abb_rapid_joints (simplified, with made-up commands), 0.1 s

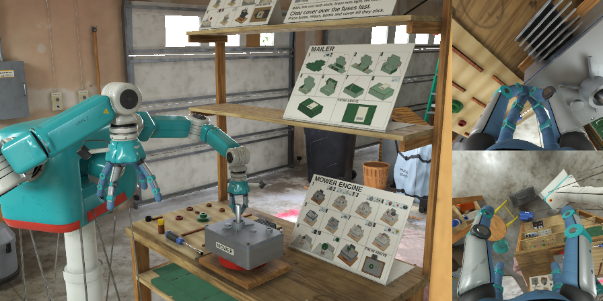R joints 73 75 -39 111 107 -113 -33, 386 -326 444, 1 1 -100, 0 100 1, 126, tips 0 -73 123, 72 0 123, 0 72 123, -72 0 123. L joints 52 73 -65 104 81 -76 -168, 426 378 162, 0 0 -100, 86 -51 0, 0, tips 0 5 122, 7 0 121, 0 -7 122, -7 0 122. Torso joints 640. Base. Camera 906 -1187 751, -31 93 -21, 95 32 -2
T_ROB_R: MoveAbsJ [73.0,75.0,-39.0,111.2,106.5,-112.7,-33.1], v10, fine, tool0;
T_ROB_R: g_MoveTo 126.1;
T_ROB_R: Set_thumb [0.0,-72.6,123.2];
T_ROB_R: Set_index [72.4,0.0,123.3];
T_ROB_R: Set_middle [0.0,72.4,123.3];
T_ROB_R: Set_ring [-72.4,0.0,123.3];
T_ROB_L: MoveAbsJ [51.9,72.5,-64.6,103.9,80.6,-76.1,-168.0], v10, fine, tool0;
T_ROB_L: g_MoveTo 0.0;
T_ROB_L: Set_thumb [0.0,5.2,121.8];
T_ROB_L: Set_index [7.3,0.0,121.4];
T_ROB_L: Set_middle [0.0,-6.9,121.9];
T_ROB_L: Set_ring [-7.4,0.0,122.2];
Set_torso [639.6];
Set_base [0.0,0.0,0.0];

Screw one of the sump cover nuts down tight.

T_ROB_R: MoveAbsJ [73.1,74.8,-39.1,111.0,106.4,-112.8,-33.1], v10, fine, tool0;
T_ROB_R: Set_index [72.3,0.0,123.3];
T_ROB_R: Set_ring [-72.3,0.0,123.3];
T_ROB_L: MoveAbsJ [51.5,72.0,-65.0,103.2,80.2,-75.6,-168.2], v40, fine, tool0;
T_ROB_L: g_MoveTo 12.9;
T_ROB_L: Set_thumb [0.0,15.2,122.8];
T_ROB_L: Set_index [15.4,0.0,122.4];
T_ROB_L: Set_middle [0.0,-15.4,122.4];
T_ROB_L: Set_ring [-15.0,0.0,122.6];
Set_base [0.0,0.2,0.0];
